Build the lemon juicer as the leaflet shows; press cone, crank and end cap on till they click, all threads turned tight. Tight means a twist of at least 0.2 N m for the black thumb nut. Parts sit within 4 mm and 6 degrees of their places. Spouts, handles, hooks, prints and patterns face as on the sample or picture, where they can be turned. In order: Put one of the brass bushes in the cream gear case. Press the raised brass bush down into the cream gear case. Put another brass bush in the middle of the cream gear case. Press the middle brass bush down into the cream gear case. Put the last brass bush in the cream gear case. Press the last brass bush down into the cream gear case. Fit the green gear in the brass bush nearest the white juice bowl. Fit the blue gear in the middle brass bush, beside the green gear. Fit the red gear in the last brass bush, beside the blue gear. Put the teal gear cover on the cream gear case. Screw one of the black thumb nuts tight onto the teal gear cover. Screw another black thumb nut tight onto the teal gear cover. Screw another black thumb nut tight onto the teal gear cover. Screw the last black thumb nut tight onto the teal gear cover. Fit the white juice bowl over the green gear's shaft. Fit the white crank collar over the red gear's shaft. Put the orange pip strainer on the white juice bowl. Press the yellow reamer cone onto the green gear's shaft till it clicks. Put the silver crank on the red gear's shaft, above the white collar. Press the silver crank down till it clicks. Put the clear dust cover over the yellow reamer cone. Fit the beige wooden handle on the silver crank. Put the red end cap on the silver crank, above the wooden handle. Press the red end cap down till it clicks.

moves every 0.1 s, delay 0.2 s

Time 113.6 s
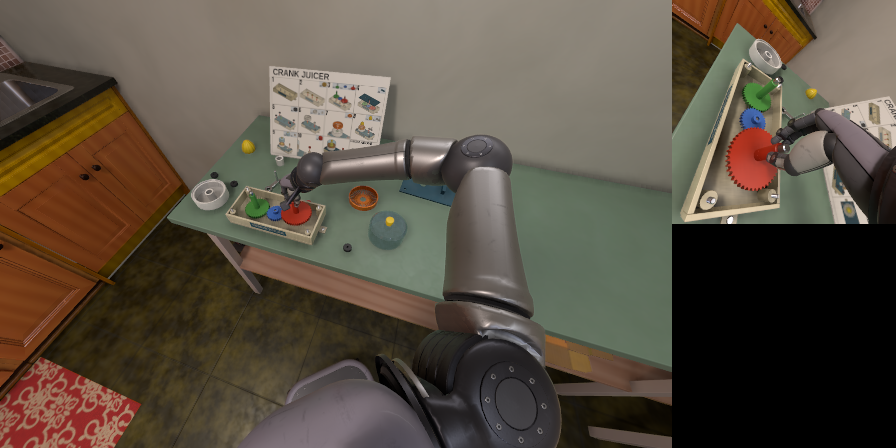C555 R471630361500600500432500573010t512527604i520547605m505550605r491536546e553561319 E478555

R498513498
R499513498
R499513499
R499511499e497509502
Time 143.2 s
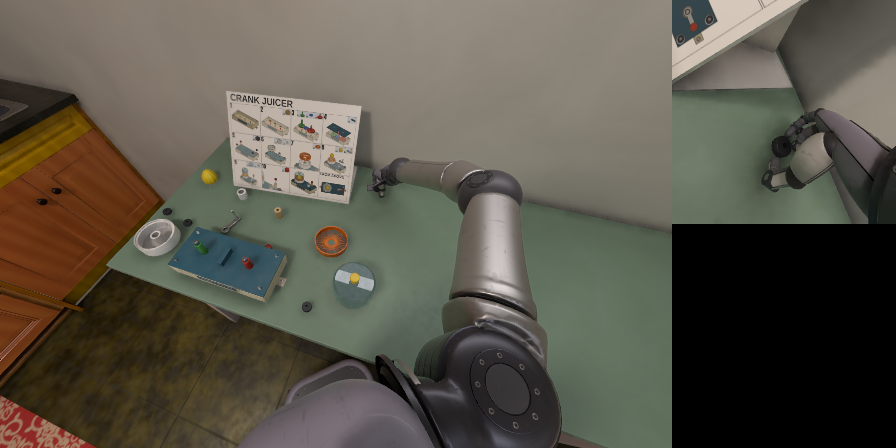C555 R538658399500600500478500598022t513515590i513564591m505537563r492534555e564575316 E478555

hold
Rt501504500i501496500
Rt501505500i501495500
hold
Ri500495500
Ri500495500
Rt500502500i500495500
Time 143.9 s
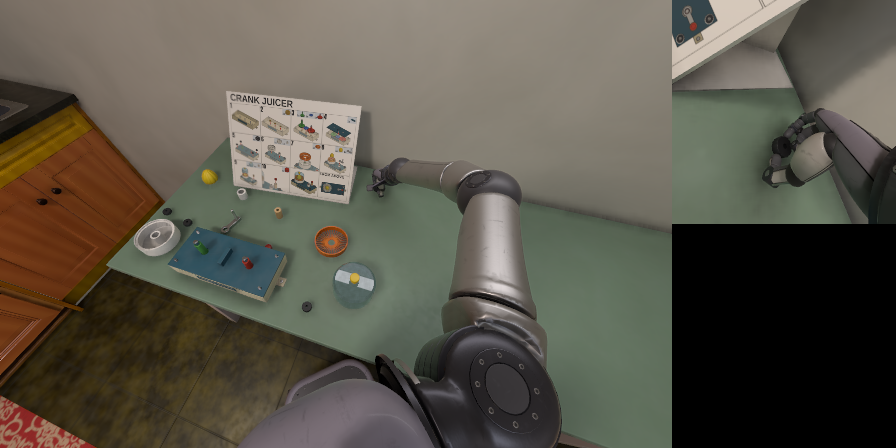C555 R538658399500600500478500598016t514520591i514559591m505537563r492534555e564575316 E478555

Rt500499500i500499500
Rt500502499i500498499m500500499r500500499
Rt500505498i501495497m500500497r500500497
Rt500507497i501493496
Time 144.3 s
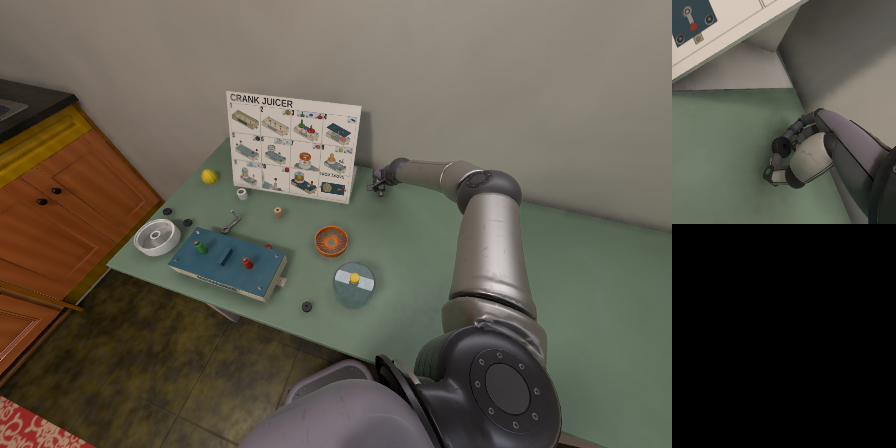C555 R538658399500600500478500598014t514520591i514556592m505537562r492534555e564575316 E478555

Ri501493497m500500497
Rt501507498i502491497m500500497r500500498
Rr500500498
Rm500500497r500500498
